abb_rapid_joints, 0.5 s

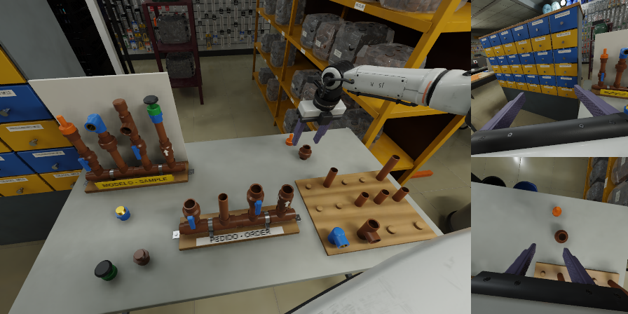R joints 90 61 -105 71 -89 67 25, 552 -489 133, 17 -4 -98, -27 -96 -1, 71. L joints -38 21 40 133 -141 29 1, 416 485 243, 96 20 -21, 21 -98 0, 128. Torso joints 396. Base. Head -24 45. Camera 144 -33 607, 65 -29 -71, -41 -91 0
T_ROB_R: MoveAbsJ [90.4,61.3,-104.7,70.6,-89.0,67.2,25.5], vmax, fine, tool0;
T_ROB_R: g_MoveTo 70.7;
T_ROB_L: MoveAbsJ [-38.1,20.7,39.7,133.4,-141.1,29.1,0.7], vmax, fine, tool0;
T_ROB_L: g_MoveTo 128.0;
Set_torso [395.6];
Set_base [0.0,0.0,0.0];
Set_head [-23.9,45.1];

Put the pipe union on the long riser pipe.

T_ROB_R: MoveAbsJ [82.5,54.3,-103.2,49.9,-82.7,60.6,11.0], vmax, fine, tool0;
T_ROB_L: MoveAbsJ [-38.1,20.7,39.8,133.5,-141.1,29.2,0.7], vmax, fine, tool0;
Set_head [-23.8,45.0];
